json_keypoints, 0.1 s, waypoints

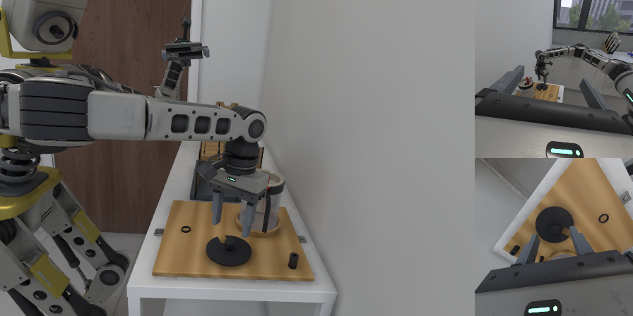R 527 -277 74, -3 -5 -100, -84 55 0, 60. L 384 112 379, 17 -98 -7, -98 -15 -16, 110. Base. Camera 475 -791 411, 9 93 -35, 99 -6 10
{"right": {"points": [531.3, -271.3, 194.2, 561.0, -298.8, 74.4, 494.0, -254.7, 74.5]}, "left": {"points": [364.3, 230.5, 387.1, 320.7, 102.5, 368.5, 447.5, 122.4, 389.1]}, "base": [0.0, 0.0, 0.000]}

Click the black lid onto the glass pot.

{"right": {"points": [531.4, -270.2, 186.4, 560.8, -298.3, 66.6, 493.6, -254.6, 66.6]}, "left": {"points": [364.2, 230.8, 387.1, 320.6, 102.8, 368.6, 447.4, 122.6, 389.1]}, "base": [0.7, 0.0, -0.001]}
